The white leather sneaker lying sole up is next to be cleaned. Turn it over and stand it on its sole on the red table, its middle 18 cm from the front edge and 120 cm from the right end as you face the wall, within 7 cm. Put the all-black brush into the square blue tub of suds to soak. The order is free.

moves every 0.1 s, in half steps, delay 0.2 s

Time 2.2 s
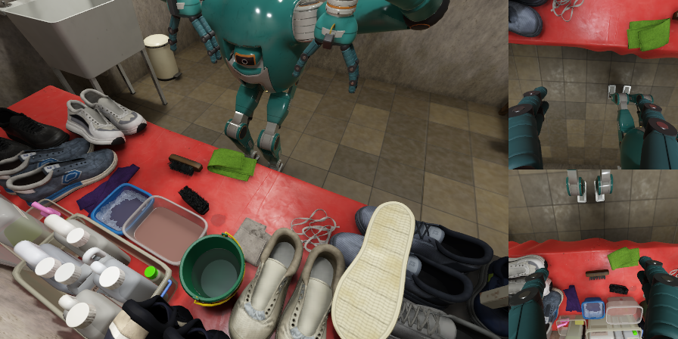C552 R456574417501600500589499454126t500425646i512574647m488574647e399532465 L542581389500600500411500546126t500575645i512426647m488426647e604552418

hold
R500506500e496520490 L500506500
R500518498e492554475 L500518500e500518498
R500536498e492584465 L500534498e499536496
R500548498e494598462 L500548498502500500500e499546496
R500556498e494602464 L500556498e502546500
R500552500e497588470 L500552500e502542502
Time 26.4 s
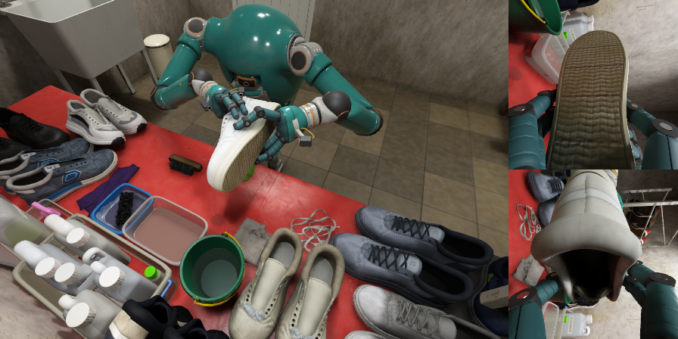C552 R488593358552500415500400500061t500459646i512538647m488536647e407632447 L490592347407512465484402510070t500544645i512454646m488461647e592631404

Rt500528493i500477495m500478495
Lt500477497i500521498m500522496
hold
hold
hold
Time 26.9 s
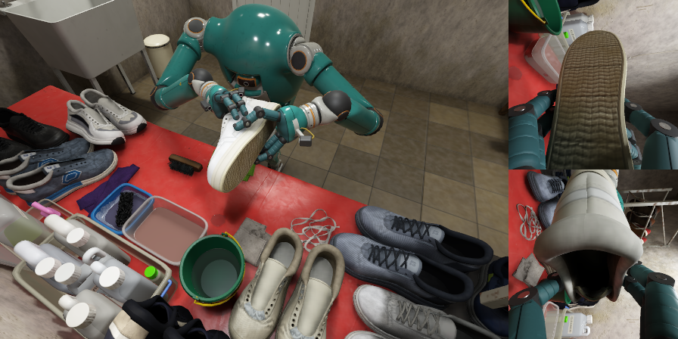C552 R488593358552501415500400500059t500460645i512537646m488535646e407632447 L490592347407512465484402510068t500543645i512454646m488461647e592631404

hold
R500498502
hold
hold
L500500500t500488499i500510500m500511499
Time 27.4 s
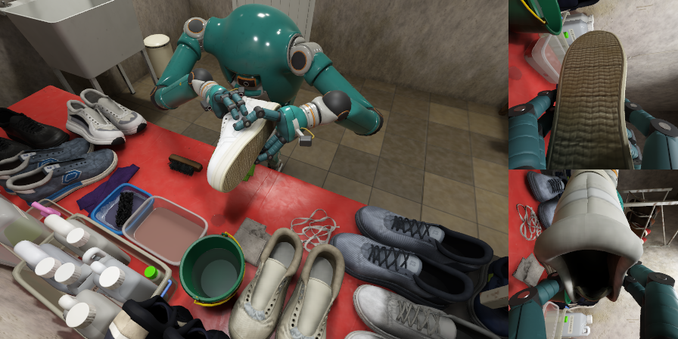C552 R488593358552501415500400500059t500460645i512537646m488535646e407632447 L490592347407512465484402510068t500543645i512454647m488462647e592631404

Lt500499500i500500501m500500501
Lt500501500i500498500m500498500
Lt500503500i500498500m500498500
Lt500503500i500497500m500497500
Lt500506500i500495500m500491500
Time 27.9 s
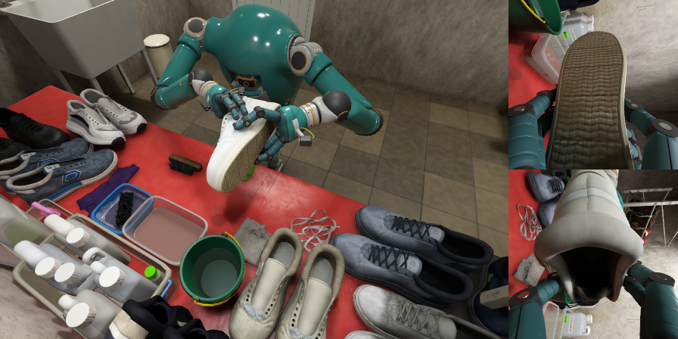C552 R488593358552501415500400499059t500460645i512537646m488535646e407632447 L490592347407512465484402510075t500546645i512451647m488458647e592631404

Li500495500m500490499
Lt500503500m500494499
R500496500498500498500 Li500501500
Li500504500
R498498502 L507500503t500509500i500495500m500492500
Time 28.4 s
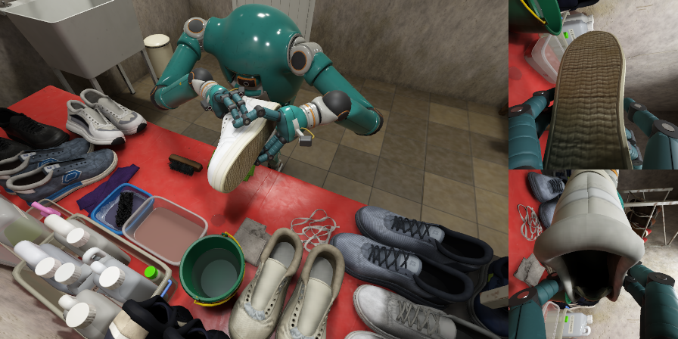C552 R488593358552500415500400499060t500459645i512537646m488535647e407632447 L490592347407512465484402510085t500551646i512447647m488450646e592631404

R495498507 L521498505t500514500i500487500m500485500
R492498513498498502500e481494507 L542494508m500486500
R487500518501496506500 L563490512t500509500
R486502516502488514500 L569482513t500505500
R489504508504480526500 L564472510500500502500
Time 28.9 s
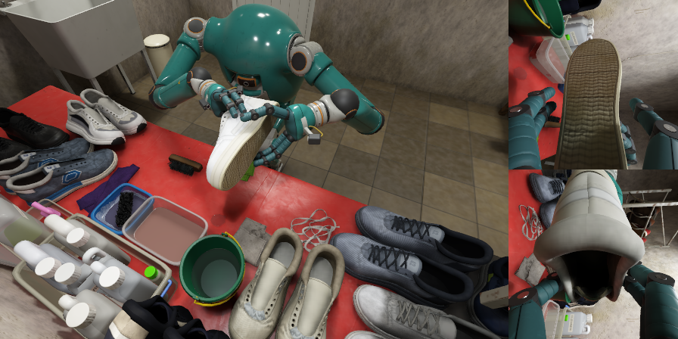C552 R486593361554503416503400498060t500459645i512537646m488535646e404631448 L501591349407512465484402510113t500566646i512435647m488435647e596632408

R490504500508474535500 L556462505t500501500
R491504495509470541500 L547456501
R489504492507468543500 L538452500t500499500
R490504489505466542500e505424491 L536454498
R492506489502464540500e524458484 L530462499
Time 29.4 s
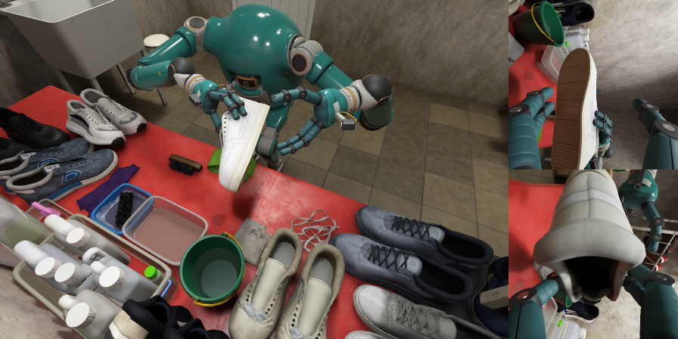C552 R484595361568530433538407497060t500459645i512537646m488535647e392605449 L514580350407511465484402510115t500567646i512435647m488435647e600629410

R496510490498462541500 L520474499
R496512490494462539500 L512486500
R498512490492462540500
R498512488490462538500 L500498500
R498514488488462536500
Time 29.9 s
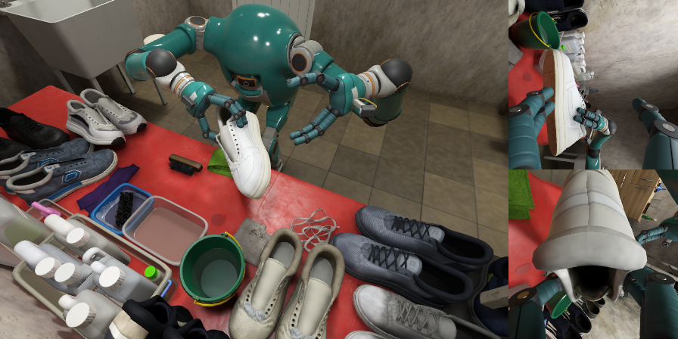C552 R483599359572553455564425515060t500459645i512537646m488535647e402596443 L518575349407511465484402510114t500566646i512435647m488435647e601626410

R498518488486464537500
R498520486481464535500
R500520486479464534500
R500520486477462534500
R500522486475462532500
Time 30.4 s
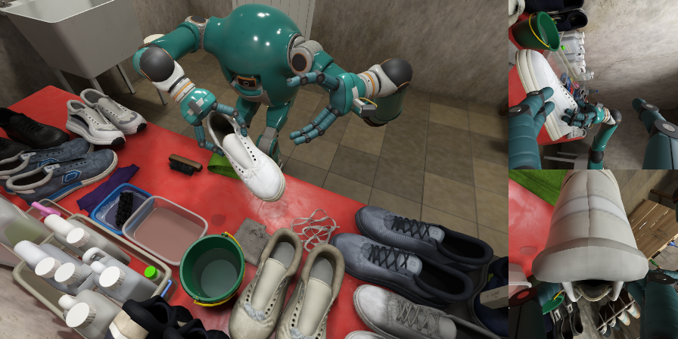C552 R483605356564571470574453548060t500460645i512537646m488535647e417589438 L518575349407511465484402510114t500566646i512435647m488435647e601625410

R500526486474464528500
R500530486472464527500
R501534484468462525500
R504536485467462521500
R502538486469464519500
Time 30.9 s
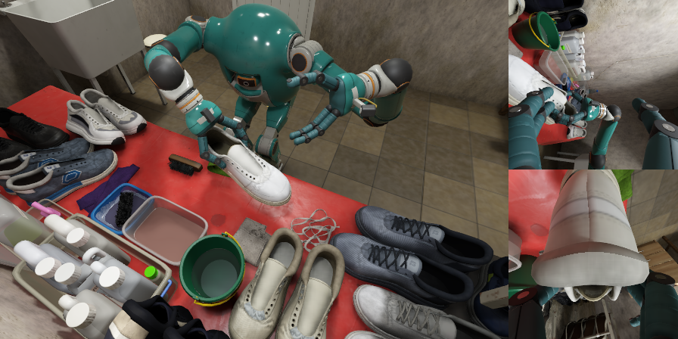C552 R483614351553580471557492582060t500460645i512537646m488535647e427588436 L518575349407511465484402510114t500566646i512435647m488435647e601626410

R502542486472470517500
R502552486478478514500
R502562486487486508500e498528498
R502566486494494503500
R502556488
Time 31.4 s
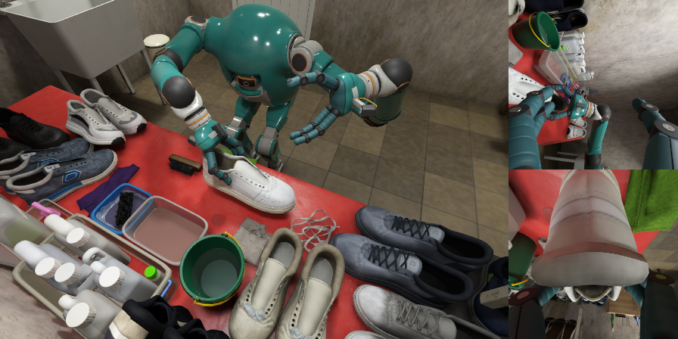C552 R483627348550580467538515591060t500460645i512537646m488535647e427595435 L518575349407511465484402510114t500566646i512435647m488435647e601626410

R500544490
R499530494
R502522498
R502522498
hold
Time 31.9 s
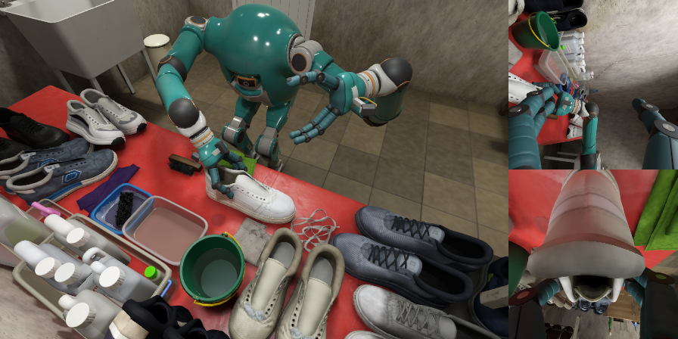C552 R483636345550579466538515591059t500459645i512536646m488534646e429600435 L518575350407511465484402510114t500566646i512435647m488435647e601626410

R502520500
hold
hold
hold
Ri500480496m500481496
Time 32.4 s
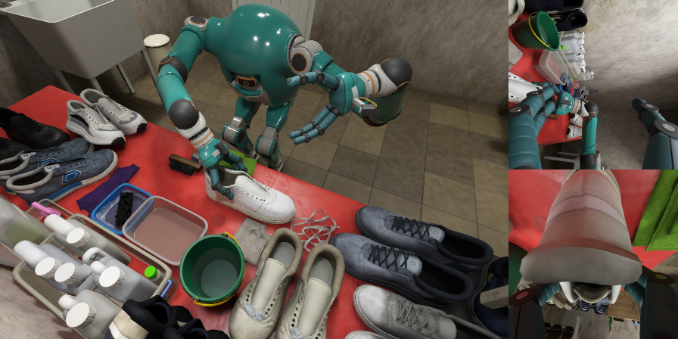C552 R483636345550579466538515591059t500459645i512536646m488534646e429600435 L518575350407511465484402510114t500566646i512435647m488435647e601626410

L501502496
hold
hold
hold
R500512500t500515498i500490499m500490499
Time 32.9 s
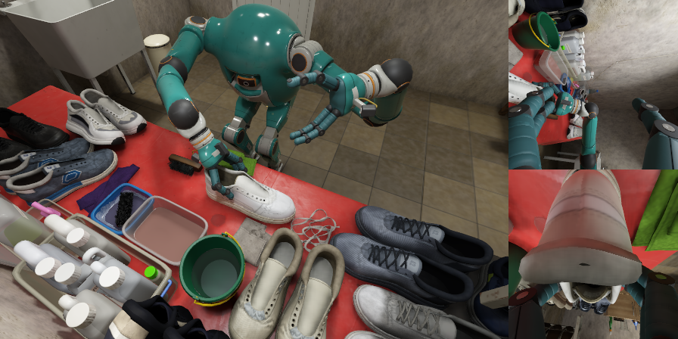C552 R483636345550579466538515591059t500459645i512536646m488534646e429600435 L518575349407511465484402510114t500566646i512435647m488435647e601626410

R500506500t500499500i500499500m500499500
R500506500t500499500i500501500m500501500
Rt500498500i500502500m500502500
Rt500499500i500504500m500504500
Rt500495500i500509500m500511500
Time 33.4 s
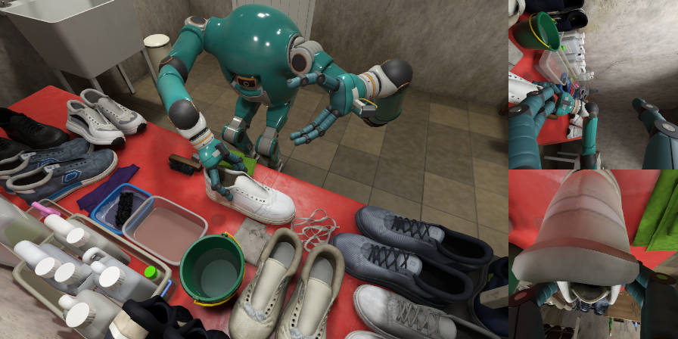C552 R483636345550580466538515591066t500454645i512538646m488536646e429600435 L518575349407511465484402510114t500566646i512435647m488435647e601626409

Rt500494500i500511500m500513500
Rt500495500i500508500m500509500
Rt500497500i500503500
R500498500t500495500i500503500m500504500
R498490502t500487500i500511501m500512501
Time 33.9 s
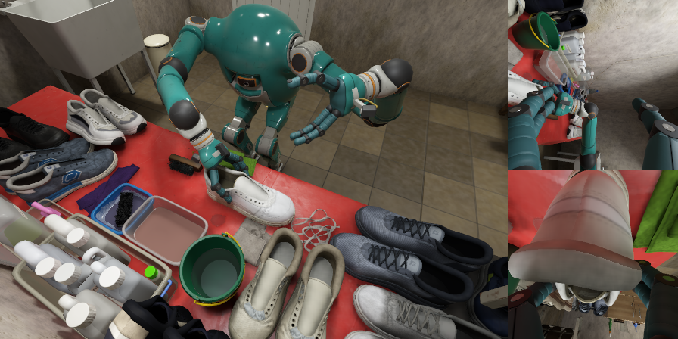C552 R483637345550580466538515591085t500446645i512548646m488548646e429600435 L518575349407511465484402510114t500566646i512435647m488435647e601626409

R495476505i500512501m500512501
R487456508t500496500i500509500
R481440511
R480428513
R480424517t500499500i500502500m500502500
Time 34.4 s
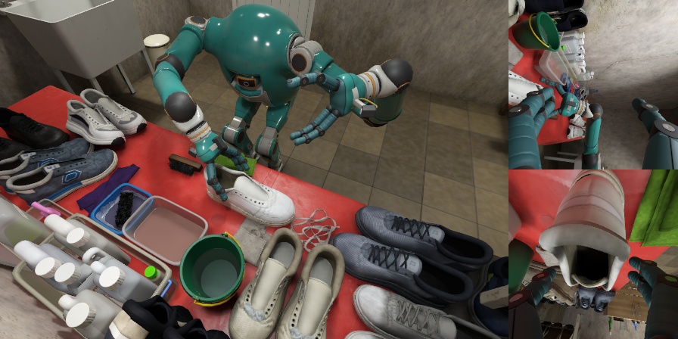C552 R481628347550580466538516591106t500437645i512560647m488560647e426596435 L518575349407511465484402510114t500566646i512435647m488435647e601626409

R480426525t500490500i500510500m500511499e467460511
R477430536t500491501i500509501m500511500e454464515
R476434552i500509500m500510499
R478442568t500495500i500505500m500505500
R479446574
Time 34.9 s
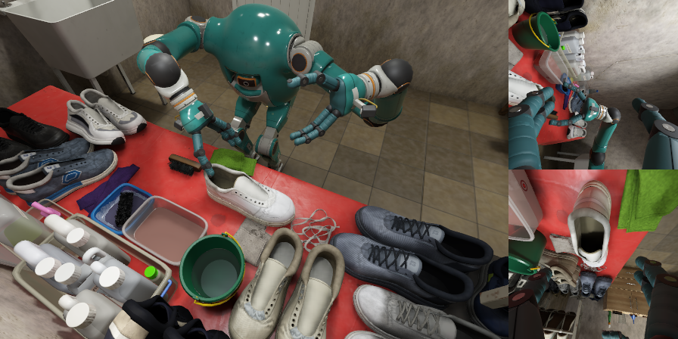C552 R475609355550580466538516591125t500429646i512571647m488571647e415587439 L518575349407511465484402510114t500566646i512435647m488435647e601626410

R481452572m500501500
R486464553
R493478533
R498490514
hold
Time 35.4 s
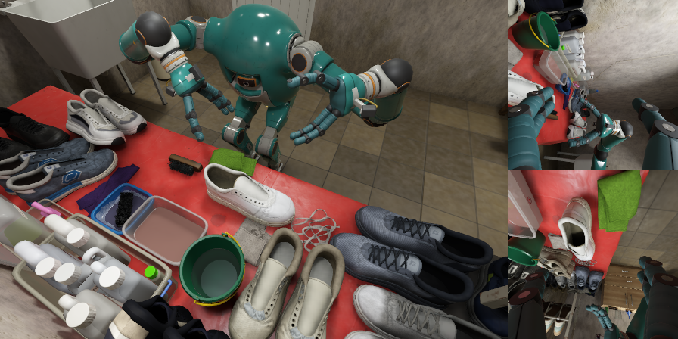C552 R471597371550580466538516591126t500425646i512574647m488574647e402584445 L518575349407511465484402510114t500566646i512435647m488435647e601626409

R498500500
R500500500
hold
hold
hold
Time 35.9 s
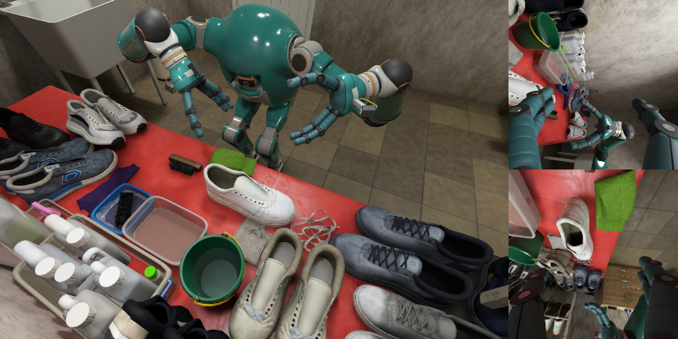C552 R471597372550580466537515591126t500425646i512574647m488574647e401583445 L518575349407511465484402510114t500566646i512435647m488435647e601626409

hold
hold
hold
hold
hold
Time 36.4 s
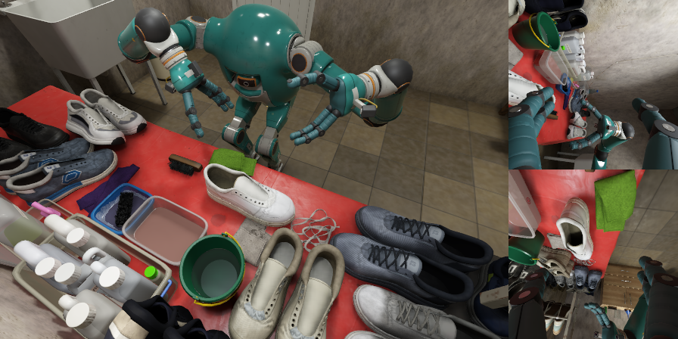C552 R471597372550580466537515591126t500425646i512574647m488574647e401583445 L518575349407511465484402510114t500566646i512435647m488435647e601626409

hold
hold
hold
hold
hold
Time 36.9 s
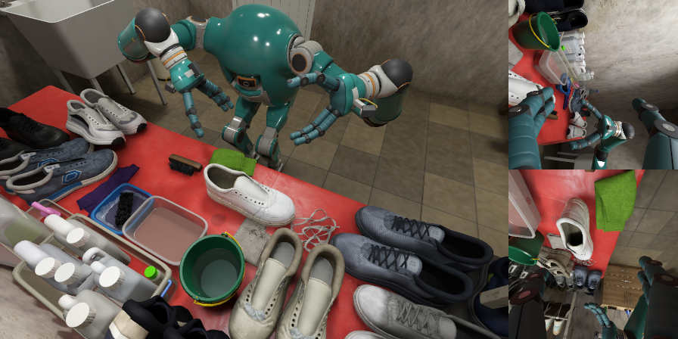C552 R471597372550580466537515591126t500425646i512574647m488574647e401583445 L518575349407511465484402510114t500566646i512435647m488435647e601626409

done
